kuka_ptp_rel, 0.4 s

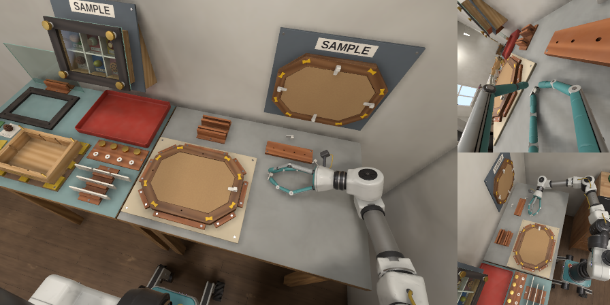R joints 108 78 -113 82 -18 73 -104, 593 -303 868, 10 90 -42, -5 -42 -91, 26, tips 0 -20 200, 17 9 200, -17 9 199. Torso joints 173. Base. Camera 186 -238 1583, 53 13 -84, 25 -97 1

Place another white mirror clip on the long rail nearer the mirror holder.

PTP_REL {A1 -0.26, A2 -0.07, A3 0.01, A4 0.01, A5 0.07, A6 -0.16, A7 -0.20}
GRIP(18.6)
SET_thumb({thumb_x 0.0, thumb_y 6.0, thumb_z -1.0})
SET_index({index_x -4.4, index_y -3.0, index_z -0.4})
SET_middle({middle_x 4.4, middle_y -2.6, middle_z -0.3})
